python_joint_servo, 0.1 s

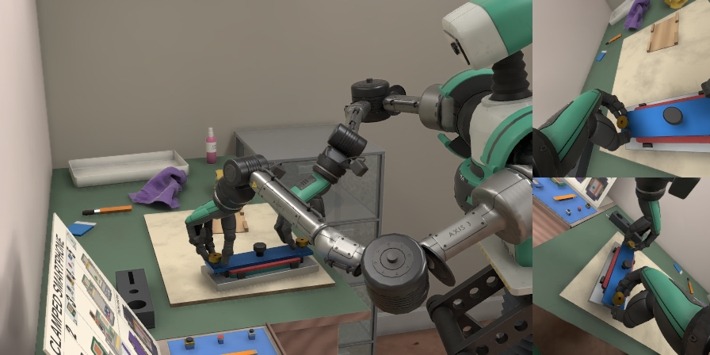R joints 96 53 -94 133 51 -71 68, 434 -71 62, -2 0 -100, 95 32 -2, 27, tips 15 27 124, 24 70 126, 6 68 125, -9 40 59, -22 40 53. L joints 68 22 -51 86 54 -74 6, 602 15 65, -2 0 -100, -75 66 1, 29, tips 15 -25 124, 24 -69 126, 6 -69 125, -9 -40 60, -21 -39 55. Torso joints 204. Base. Camera 466 1239 599, 3 -96 -29, -100 -3 0
right.servo_j([1.680, 0.917, -1.643, 2.313, 0.884, -1.232, 1.194])
right.gripper.move(0.027)
right.move_thumb(0.015, 0.027, 0.124)
right.move_index(0.024, 0.070, 0.126)
right.move_middle(0.006, 0.068, 0.125)
right.move_ring(-0.009, 0.040, 0.059)
right.move_little(-0.022, 0.040, 0.053)
left.servo_j([1.182, 0.386, -0.891, 1.495, 0.934, -1.286, 0.099])
left.gripper.move(0.029)
left.move_thumb(0.015, -0.025, 0.124)
left.move_index(0.024, -0.069, 0.126)
left.move_middle(0.006, -0.069, 0.125)
left.move_ring(-0.009, -0.040, 0.060)
left.move_little(-0.021, -0.039, 0.055)
torso.move(0.204)
base.move(0.000, 0.000, 0.000)

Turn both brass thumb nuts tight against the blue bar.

right.servo_j([1.722, 1.010, -1.675, 2.240, 1.170, -0.920, 0.563])
right.move_thumb(0.015, 0.028, 0.123)
right.move_index(0.024, 0.071, 0.126)
right.move_middle(0.006, 0.067, 0.124)
right.move_ring(-0.010, 0.040, 0.058)
right.move_little(-0.021, 0.040, 0.053)
left.servo_j([1.172, 0.345, -0.935, 1.580, 0.614, -1.423, 0.639])
left.move_thumb(0.015, -0.025, 0.123)
left.move_index(0.024, -0.070, 0.126)
left.move_ring(-0.009, -0.040, 0.061)
left.move_little(-0.021, -0.039, 0.058)
